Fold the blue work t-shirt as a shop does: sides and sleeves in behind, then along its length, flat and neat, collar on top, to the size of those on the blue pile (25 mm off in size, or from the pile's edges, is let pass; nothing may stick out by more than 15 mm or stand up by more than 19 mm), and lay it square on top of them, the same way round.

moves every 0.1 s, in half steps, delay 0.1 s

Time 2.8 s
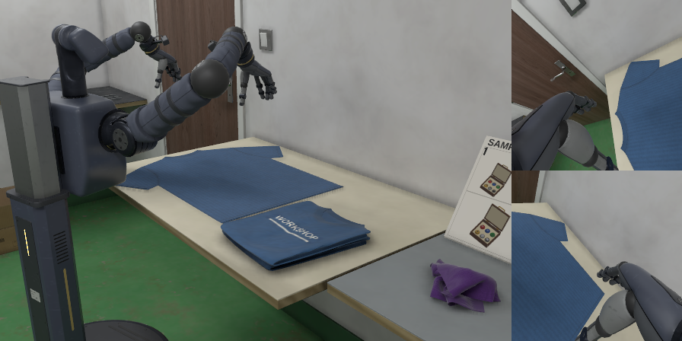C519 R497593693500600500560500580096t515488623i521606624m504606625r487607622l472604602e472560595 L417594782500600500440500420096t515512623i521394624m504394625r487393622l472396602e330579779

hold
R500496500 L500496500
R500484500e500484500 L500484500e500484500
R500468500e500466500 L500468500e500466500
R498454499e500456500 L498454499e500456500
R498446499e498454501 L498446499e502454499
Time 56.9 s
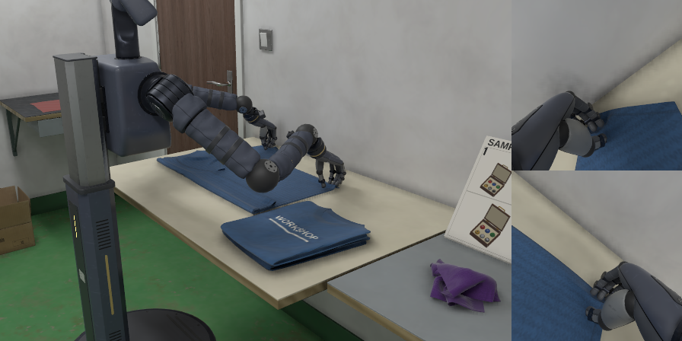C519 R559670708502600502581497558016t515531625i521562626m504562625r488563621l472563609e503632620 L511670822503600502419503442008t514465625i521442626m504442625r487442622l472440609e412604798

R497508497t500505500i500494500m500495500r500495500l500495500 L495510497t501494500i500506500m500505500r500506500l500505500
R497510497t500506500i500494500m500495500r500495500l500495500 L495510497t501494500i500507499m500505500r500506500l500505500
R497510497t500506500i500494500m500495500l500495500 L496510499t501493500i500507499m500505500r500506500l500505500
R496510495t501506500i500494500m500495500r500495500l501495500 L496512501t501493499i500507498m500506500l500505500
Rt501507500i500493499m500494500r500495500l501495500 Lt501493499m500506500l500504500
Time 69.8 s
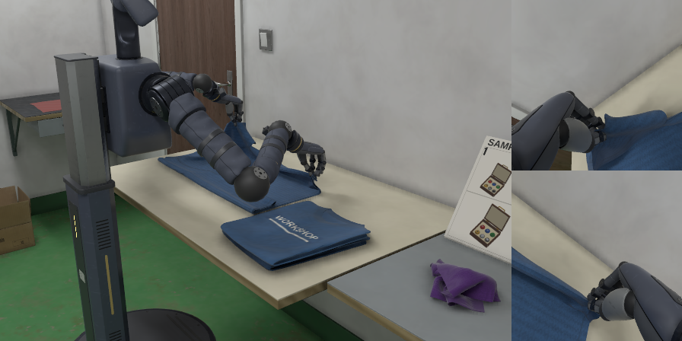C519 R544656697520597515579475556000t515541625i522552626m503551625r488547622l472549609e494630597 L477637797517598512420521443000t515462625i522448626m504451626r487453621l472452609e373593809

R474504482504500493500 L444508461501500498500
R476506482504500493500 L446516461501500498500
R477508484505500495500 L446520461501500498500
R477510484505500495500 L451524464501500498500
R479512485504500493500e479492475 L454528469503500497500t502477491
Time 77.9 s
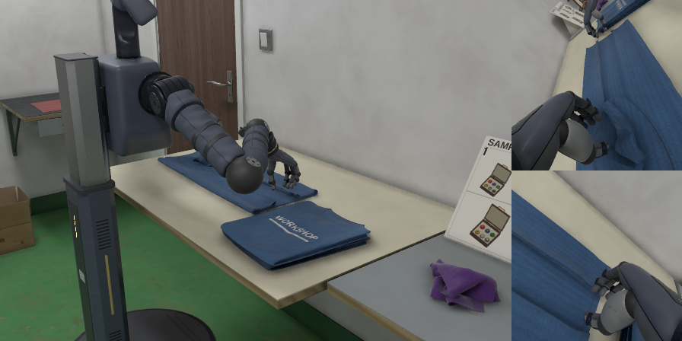C519 R517658677498600498581503558033t515523624i521570625m504571625r487571622l472573609e492617583 L452651774503600499424503564033t515477624i521429625m504429625r487430621l472428609e359586808

R495462495 L505498496502534506500
R495462497501500498500 L505498496501532504500
R498476499 L501500498501518502500
hold
L500500500500500500500
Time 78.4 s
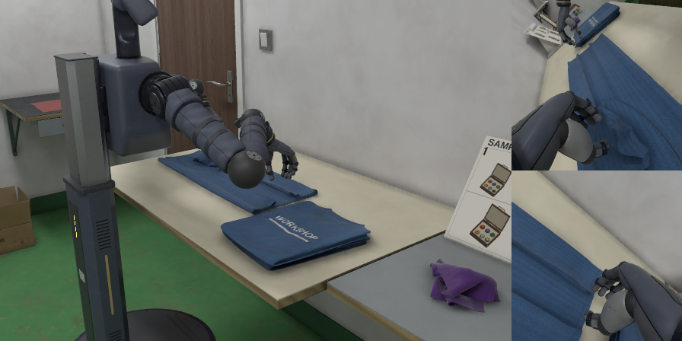C519 R516651677500600499581500558033t515523624i521570625m504571625r487571622l472573609e493614582 L453651773500600500439500579033t515477624i521429625m504429625r487430621l472428609e365587809

hold
R500500500 L500502500
L497506497499500502500
L492512492
L491520488499500502500
L491528488497500505500
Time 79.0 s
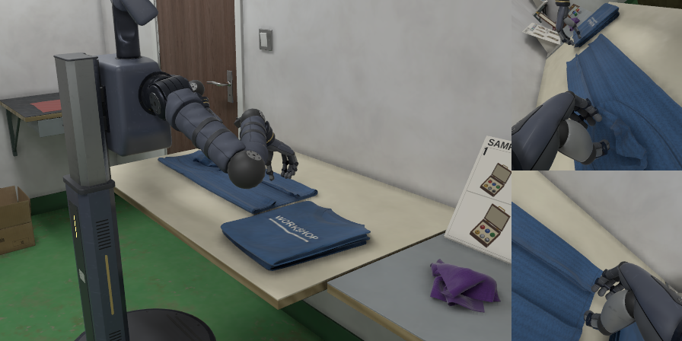C519 R516651677500600499581501558033t515523624i521570625m504571625r487571622l472573609e493614582 L452653772499600499439500579033t515477624i521429625m504429625r487430621l472428609e365588809

L493532489497500505500
L494534493497500505500
L495534497
L498528499499500502500
L499516498
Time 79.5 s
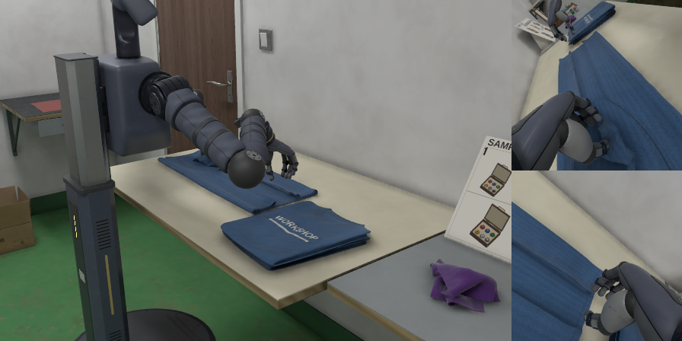C519 R516651677500600499581500558033t515523624i521570625m504571625r487571622l472573609e493614582 L450662770495600496439500579033t515477624i521429625m504429625r487430621l472428609e367592809

hold
hold
hold
Lt500495500i500504500m500505500r500504500l500505500
hold
Lt500495500m500505500r500504500l500505500
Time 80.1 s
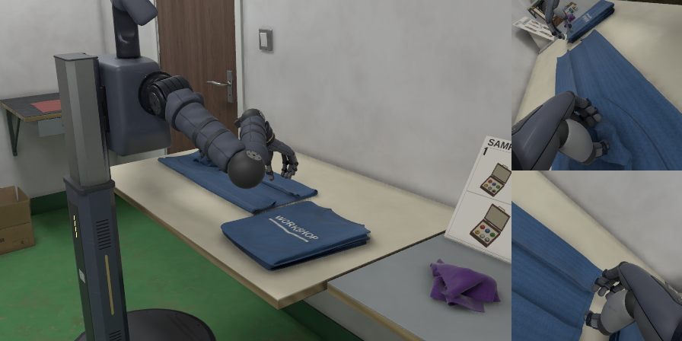C519 R516651677500600499581500558033t515523624i521570625m504571625r487571622l472573609e493614582 L450663770494600496439499579029t515475624i521431625m504431625r487431621l472430609e367592809

Lt500496500i500504500m500505500r500504500l500505500
Lt500496500i500504500m500505500r500504500l500505500
Lt500496500m500505500r500504500l500506500
Lt500496500i500504500m500505500r500504500l500506500
Lt500496500i500504500m500505500r500504500l500506500
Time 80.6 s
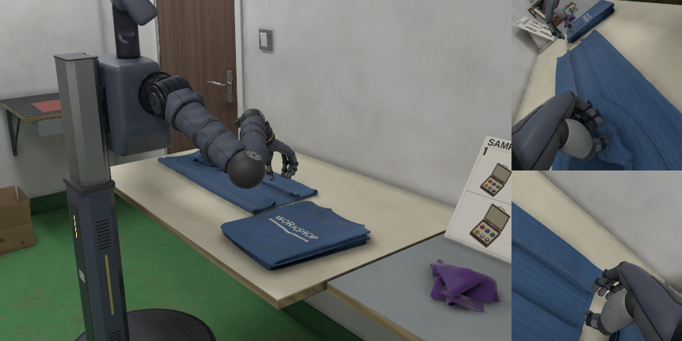C519 R516651677500600499581500558033t515523624i521570625m504571625r487571622l472573609e493614582 L450663770494600496439499579016t515468624i521437625m504439625r487437621l472438609e367592809

Lt500496500i500504500m500505500r500504500l500506500
Lt500496500i500504500m500505500r500504500l501506500
Lt500496500i500504500m500505500r500504500l501506500
Lt500495500i500504500m500505500r500504500l501506500
Lt500495500i500505500m500506500r500504500l500505500
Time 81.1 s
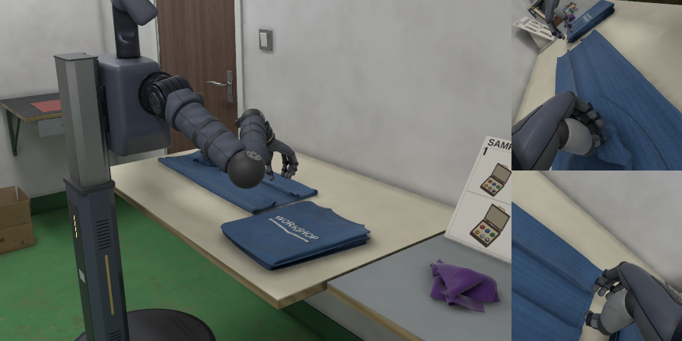C519 R516651677500600499581500558033t515523624i521570625m504571625r487571622l472573609e493614582 L450663770494600496439499579003t515463624i521443625m504446626r487443621l473447610e367592809

Lt500495500i500505500m500506500r500504500
Lt499494500i500505500r500505500
Lt499493499i500506499m500504499r500505500
Lt499492499i500507499r500505500
Lt500493497i500505498m500504498
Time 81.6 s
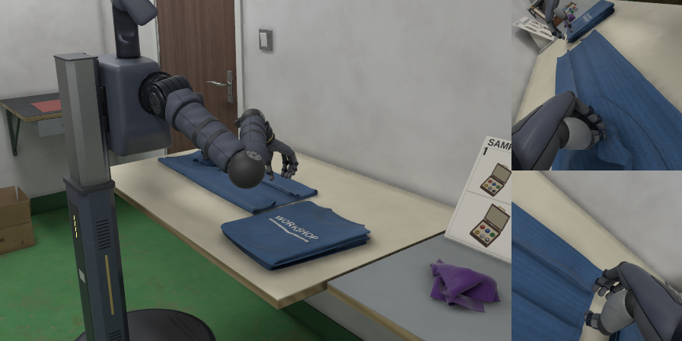C519 R516651677500600499581500558033t515523624i521570625m504571625r487571622l472573609e493614582 L450663770494600496439499579000t515460626i521446626m504451627r487450621l472451610e367592809

Lt501486495i499508497m501505497
Lt501477492i499514495m501506497
Lt502475491i499515495m501506497
hold
hold
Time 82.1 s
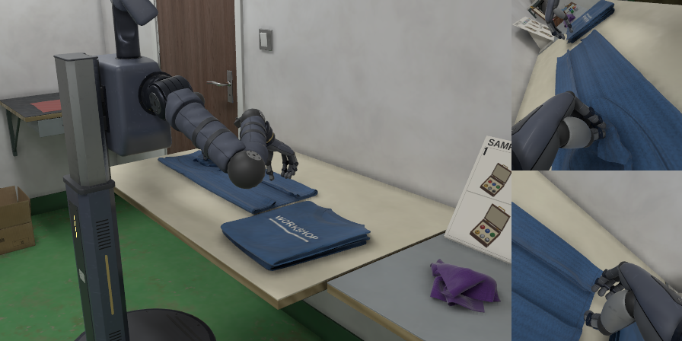C519 R516651677500600499581500558033t515523624i521570625m504571625r487571622l472573609e493614582 L450663770494600496439499579000t516457625i524446627m504456624r487453621l472451610e367592809

hold
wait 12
L495492495506498492500
L491484490512494484500
L489480489516494481500
L489484489516494481500
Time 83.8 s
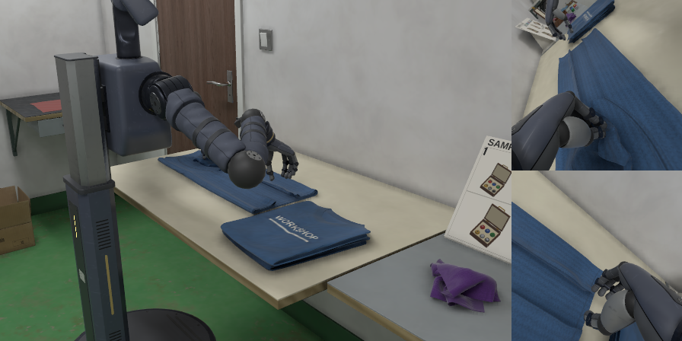C519 R516651677500600499581501558033t515523624i521570625m504571625r487571622l472573609e493614582 L449661769502600502437499578000t516457625i524447627m504456624r487453621l472451610e361590808

L488490487514494482500
L488494485514494482500
L488498485516492481500
L486502485516492481500
L486504485516492483500
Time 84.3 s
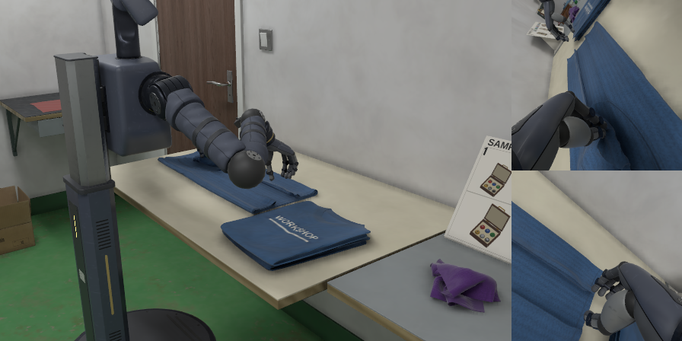C519 R516651677500600499581501558033t515523624i521570625m504571625r487571622l472573609e493614582 L446659766519597518432500573000t516457625i524447627m504456624r487453621l472451610e352589806

L483506484518492483500
L485508481518490483500
L485508483516490483500
L491506490509496489500
hold
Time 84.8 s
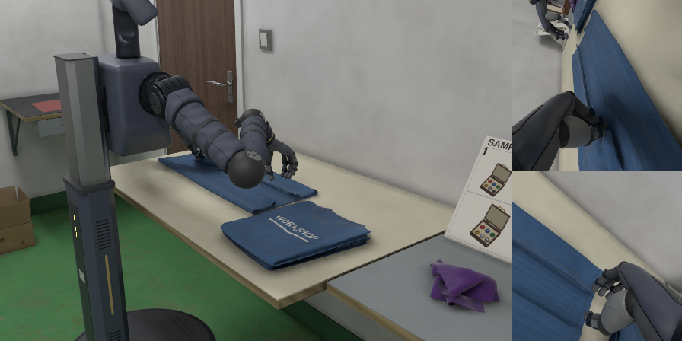C519 R516651677500600499581500558033t515523624i521570625m504571625r487571622l472573609e493614582 L442661762531589533426500567000t516457625i524447627m504456624r487453621l472451610e347593804

L502500501502500499500
hold
hold
hold
L498506499502498499500
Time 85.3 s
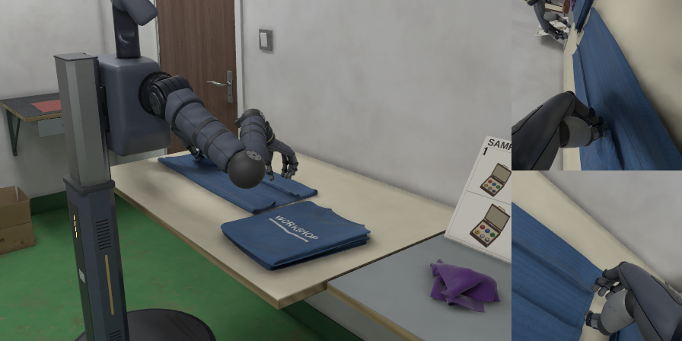C519 R516651677500600499581500558033t515523624i521570625m504571625r487571622l472573609e493614582 L443661762532588534426500567000t516457625i524447627m504456624r487453621l472451610e347593804

L495512497503494497500
L495516495505494496500e506510500
L496516495505494496500
L497514497505494496500
L495514495505494496500
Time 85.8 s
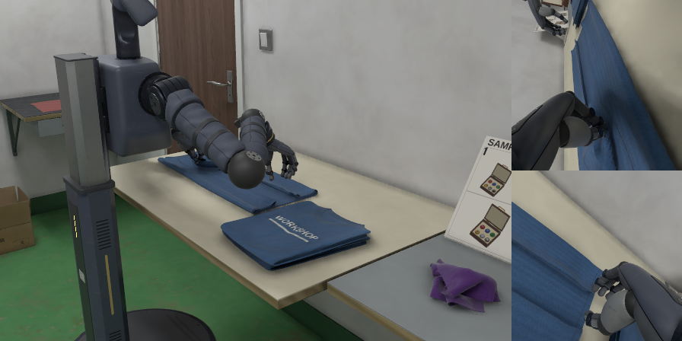C519 R516651677500600499581501558033t515523624i521570625m504571625r487571622l472573609e493614582 L442665761532586540422500563000t516457625i524447627m504456624r487453621l472451610e348596804

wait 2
L500500500
hold
Li496514495m500502499
Lt500488495i496507497m500495500r500495501l499495500
Lt500505499i497494499m499486502r500490501l498484501
Lt500517499i499486499m499478501r500483500l499476501
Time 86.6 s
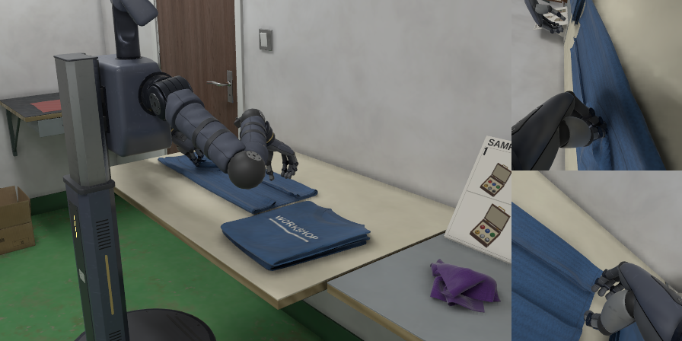C519 R516651677500600499581500558033t515523624i521570625m504571625r487571622l472573609e493614582 L441666761533585542422500562000t514457625i522446627m504452624r487449622l471446610e348597804

Li499484499m499479502r500482500l501483500
Lt500517500i499486499m501486500l502492499
Lt500508500i499494500m501494500l501498499
Lt500503500i500499500
Li500501500
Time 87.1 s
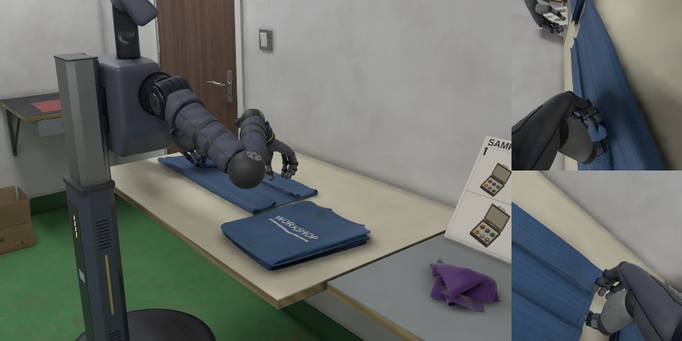C519 R516651677500600499581500558033t515523624i521570625m504571625r487571622l472573609e493614582 L441666761533585542422500562030t515476624i521430626m504431625r487431622l472428610e348597804

hold
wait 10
L501484502493500506500
L501468504484500511500
L503464503481500514500
L503470503481500514500
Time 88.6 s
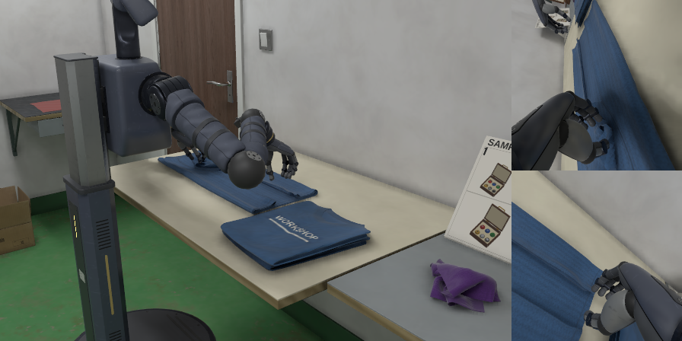C519 R516651677500600499581500558033t515523624i521570625m504571625r487571622l472573609e493614582 L441660761527590533422500562030t515476624i521430625m504431625r487431622l472428610e348593804

L504476507481500515500
L506480513481500515500
L510482520481498515500
L513486525479498516500
L515488531479500516500
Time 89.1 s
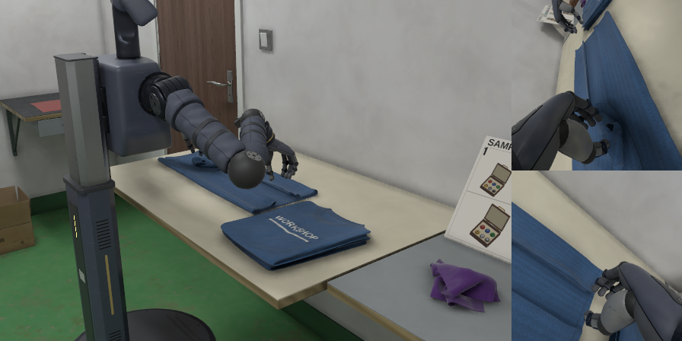C519 R516651677500600499581500558033t515523624i521570625m504571625r487571622l472573609e493614582 L443655765513598517421500562030t515476624i521430625m504431625r487431622l472428610e349588806

L519490538479500516500
L522492542479500516500
L522494542481500515500
L513496525488500509500
hold
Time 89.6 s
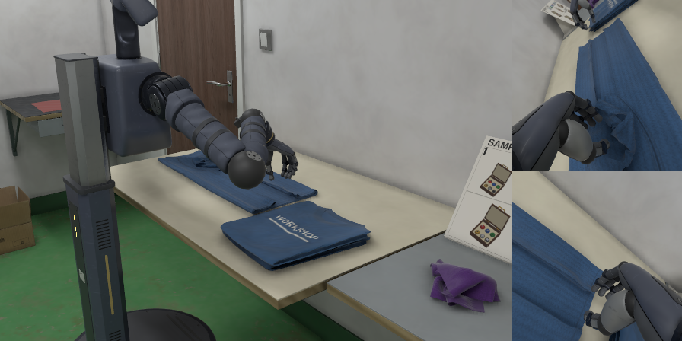C519 R516651677500600499581501558033t515523624i521570625m504571625r487571622l472573609e493614582 L448653774500600500422500562030t515476624i521430625m504431625r487431622l472428610e355587807

hold
hold
L500500500
L499504502497506497500t500497500i500502500m500501500r500502500l500502500
L493508504490518492500t500493498i500504499m500502499
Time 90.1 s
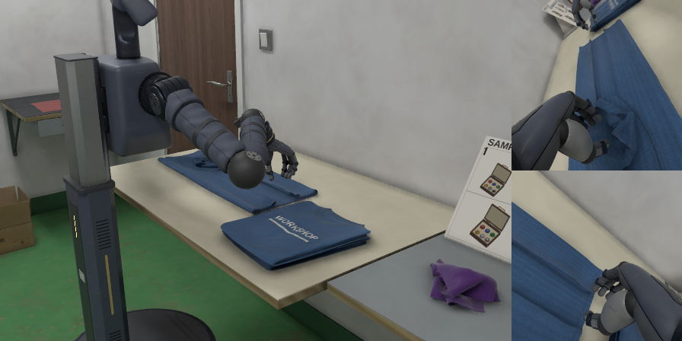C519 R516651677500600499581501558033t515523624i521570625m504571625r487571622l472573609e493614582 L447654774501600499423501564030t515475624i521431625m504431625r487431622l472429610e355588807

L489510505485526490500t500498500i500502500m500501500
L489512505484528488500t500494499i500503500m500502500
L493514504484528488500t500501500i500499500m500499500
L495516504484528488500t500502501m500501500
L494516502484528488500i500499500e515512502
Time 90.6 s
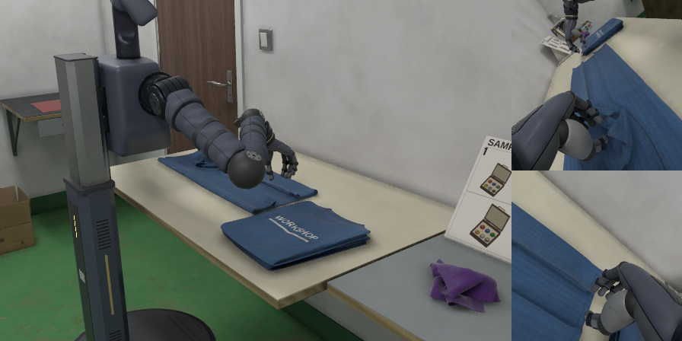C519 R516651677500600499581500558033t515523624i521570625m504571625r487571622l472573609e493614582 L445657775509598483443520579024t515471624i521433625m504432625r487433622l472430610e355592807

L494516502484528488500
L497518503484528488500t500501500
L497518503484528488500
L499520502487520491500
L500524500495510495500
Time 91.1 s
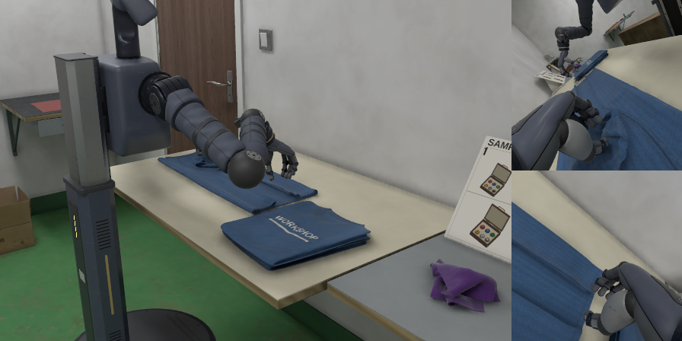C519 R516651677500600499581500558033t515523624i521570625m504571625r487571622l472573609e493614582 L445662775514593465466537586026t515474624i521433625m504433625r487433622l472430610e361597807

L499522498
L499520496
L503514495
L502506493
L502502493
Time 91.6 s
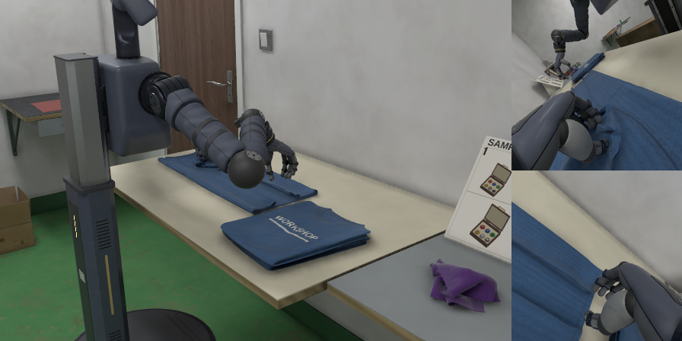C519 R516651677500600499581501558033t515523624i521570625m504571625r487571622l472573609e493614582 L445666773514593465468538587026t515474624i521433625m504433625r487433622l472430610e363599807

hold
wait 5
Lt500495500i500504500m500504500r500506500l501506500
hold
Lt500495500i500505500m500505500r500506499l500506500
Lt500496500i500505500m500505500r500506499l500506500
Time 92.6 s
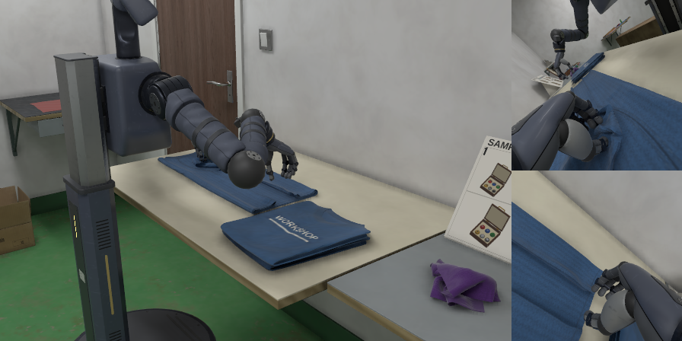C519 R516651677500600499581500558033t515523624i521570625m504571625r487571622l472573609e493614582 L445666773514593465468537587019t515470624i521436625m504436625r487438622l473435610e363600807

Lt500496500i500505500r500506500l500506500
Lt500496500i500505500m500505500l500506500
Lt500495500i500505500m500505500r500505500l500506499
Lt500495500i500505500m500505500r500506500l500506499
Lt500495500i500505500m500505500r500506500l500506500
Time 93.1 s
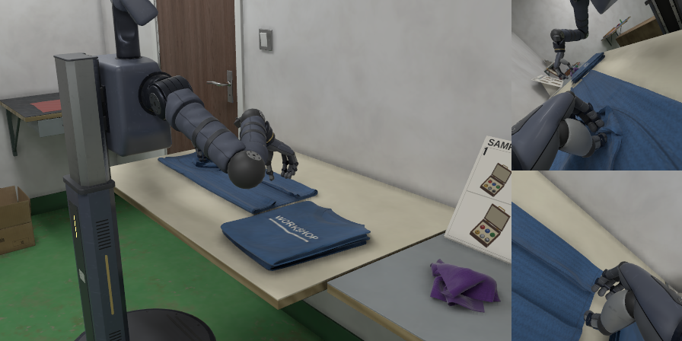C519 R516651677500600499581500558033t515523624i521570625m504571625r487571622l472573609e493614582 L445666773514593465468537587006t515464625i521443626m504444625r487445622l472444609e363600807

Lt500495500i500506500m500505500r500506500l500505500
Lt500495500i500506500m500505500r501505500l500504500
Lt500493500i500507499m500505500
Lt500492499m500505500
Lt500493498m500501499
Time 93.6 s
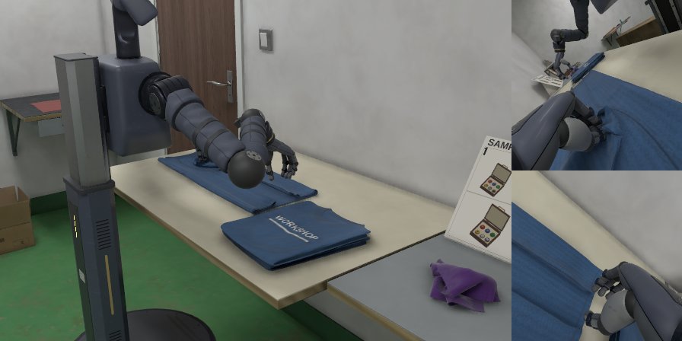C519 R516651677500600499581500558033t515523624i521570625m504571625r487571622l472573609e493614582 L445666773514593465468537587000t515461626i521447626m504450626r488453622l472451609e363600807

Lt501485495i499510497m500503498
Lt502478492i498513495m500505497
Lt502475490i498515494
Li498515494
Lt503477491m501502499
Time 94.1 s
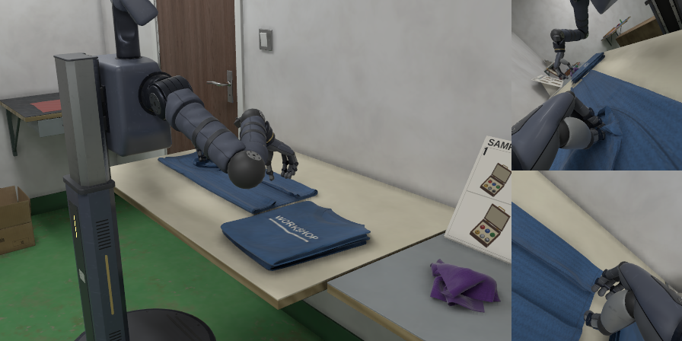C519 R516651677500600499581500558033t515523624i521570625m504571625r487571622l472573609e493614582 L445666773514593465468537587000t513458625i521446627m504454624r488453622l472451609e363600807

hold
hold
hold
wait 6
L498488499508494498500
L493476496516488498500
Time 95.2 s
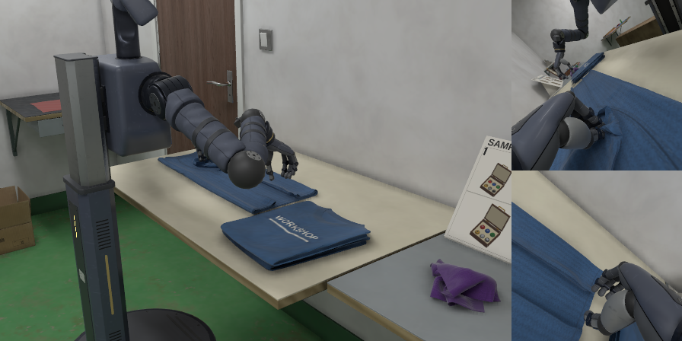C519 R516651677500600499581501558033t515523624i521570625m504571625r487571622l472573609e493614582 L445665773515593468466536587000t513458625i521446627m505453624r488453622l472451609e361598807

L490474494518486497500
L490478492517486495500
L490484492517486495500
L488488493518486497500
L488494493517486495500
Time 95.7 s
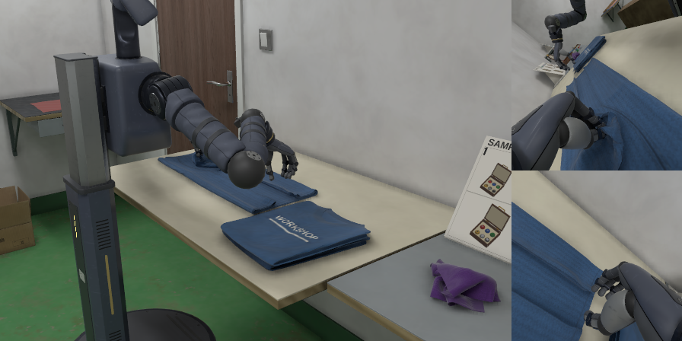C519 R516651677500600499581501558033t515523624i521570625m504571625r487571622l472573609e493614582 L442660772521597487455521587000t513458625i521446627m505453624r488453622l472451609e351592805

L485496490519486495500
L482498488519486495500
L480498489519486495500
L478500487519486495500
L480498487517488493500
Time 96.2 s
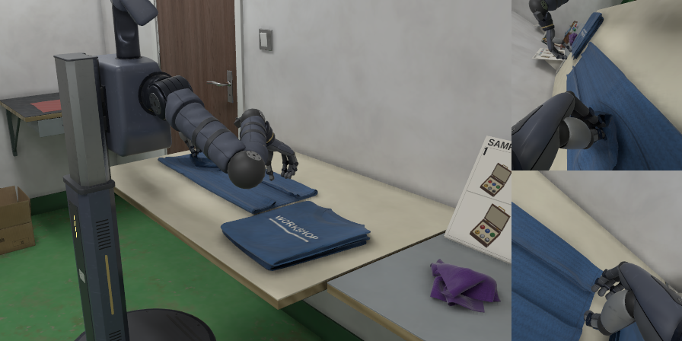C519 R516651677500600499581501558033t515523624i521570625m504571625r487571622l472573609e493614582 L438660770526596508444508583000t513458625i521446627m505453624r488453622l472451609e341587802

L489498491511492495500
hold
hold
hold
hold
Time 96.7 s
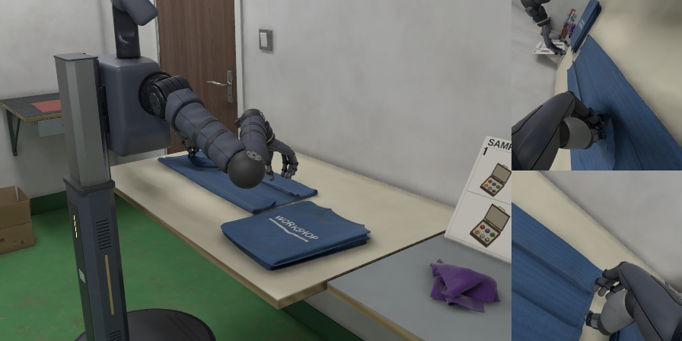C519 R516651677500600499581501558033t515523624i521570625m504571625r487571622l472573609e493614582 L436660769528595514441505581000t513458625i521446627m505453624r488453622l472451609e339586801

L493506498504498499500
L490510494508496498500
L490510492508494498500
L490510494507494496500
L488510493507496496500
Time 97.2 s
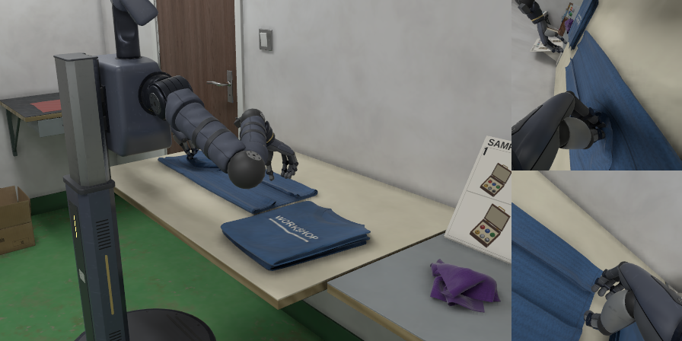C519 R516651677500600499581501558033t515523624i521570625m504571625r487571622l472573609e493614582 L434662768530593520439502579000t514458625i521446627m505453624r488453622l472451609e338586801

L490510492507496496500
L490510492507494496500
L490510494507494496500
hold
L498502499
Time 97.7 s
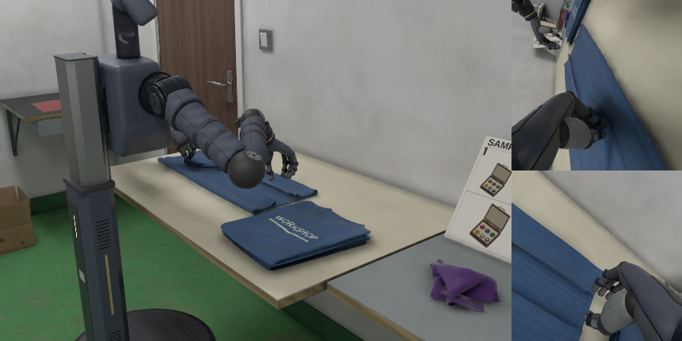C519 R516651676500600499581500558033t515523624i521570625m504571625r487571622l472573609e493614582 L432664767532591527435500576000t514458625i521446627m505453624r488453622l472451609e336586800

L500500500
hold
R499498502500496500500t500503500i500497500m500497500r500497500l500497500
R489494520504486499500t500506499i500497499m500498499 L502500501
R480492534505474496500t500503500i500497500m500497500 L505500503499500502500
R476492542505468496500t500506499i500497500m500498500 L505502503
